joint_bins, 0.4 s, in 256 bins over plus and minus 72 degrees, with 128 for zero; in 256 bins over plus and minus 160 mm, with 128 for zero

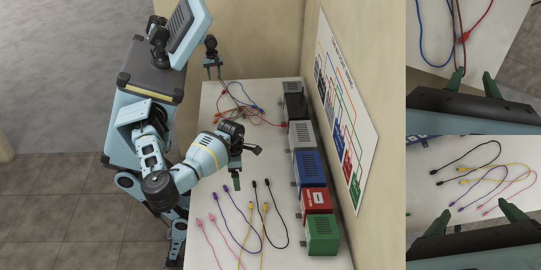R joints 130 78 -98 131 95 -93 52, 371 -348 1016, 6 -1 -100, 0 -100 1, 110. L joints 100 110 -102 106 99 -64 -91, 252 590 848, 3 -17 -98, -99 -13 -1, 45. Torso joints 436. Base. Camera 391 -1309 2042, -10 75 -65, 99 5 -9

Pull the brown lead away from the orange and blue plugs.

128 128 128 128 128 128 128 255 134 133 140 125 145 108 120 104 127 128 128 128
